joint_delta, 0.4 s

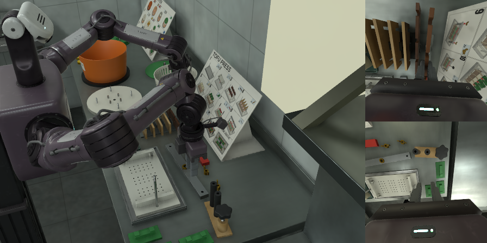R joints 147 51 -134 112 -81 31 -39, 437 -281 232, 0 0 -100, -1 -100 0, 24. L joints 111 28 -125 73 -71 25 42, 591 229 103, 0 0 -100, 100 -2 0, 7. Torso joints 721. Base. Camera 124 -1076 1008, 28 77 -58, 94 -35 -2

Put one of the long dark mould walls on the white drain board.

R500500500500500500501500 L528464564610472486639493 B500500500
